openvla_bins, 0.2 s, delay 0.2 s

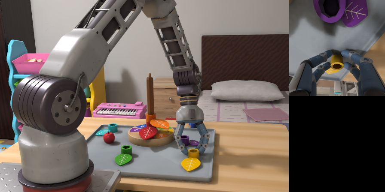R 160 180 1185, 6 99 -9, 100 -5 8, 23, tips 18 -19 146, 18 19 146, -18 25 147, -18 -24 147. Base. Camera 504, -3 -97 -25

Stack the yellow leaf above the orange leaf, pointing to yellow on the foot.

128 121 126 128 128 128 16 128 128 128 128 128 128 128 128 128 128 128 128 128 128 128
